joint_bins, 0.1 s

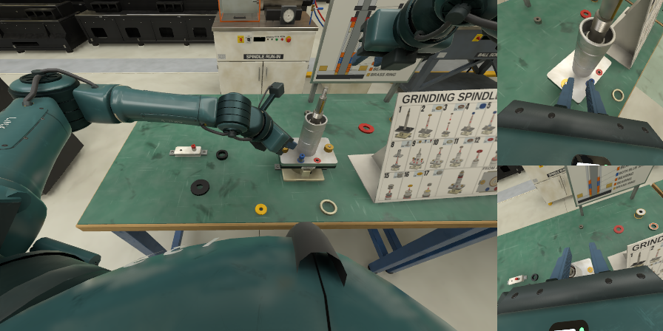R joints 93 37 -71 108 -124 83 58, 567 -106 343, 75 14 -65, 18 -98 -1, 34. L joints 82 40 -93 116 -132 47 47, 497 17 151, 53 -52 -67, -70 -72 1, 24. Torso joints 429. Base. Head 15 50. Camera 103 20 502, 62 17 -77, 26 -97 0

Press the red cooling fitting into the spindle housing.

128 128 128 128 128 128 128 79 133 139 129 126 145 123 110 69 128 128 128 128 128 128
